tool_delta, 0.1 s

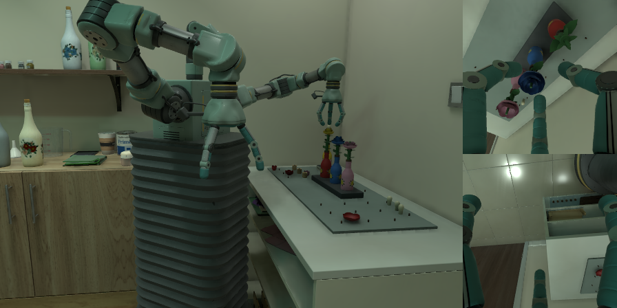R -16 171 773, 0 100 0, 47 0 88, 142, tips 0 -82 147, 71 41 147, -71 41 147. L 442 151 1572, -3 100 0, 23 1 97, 51, tips 0 34 147, 29 -16 146, -29 -17 147. Base. Camera 451, 0 19 98, 100 -1 0

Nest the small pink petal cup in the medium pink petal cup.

R500500500 L535560516500499503500t500500500i499500500m500500500 B500500500
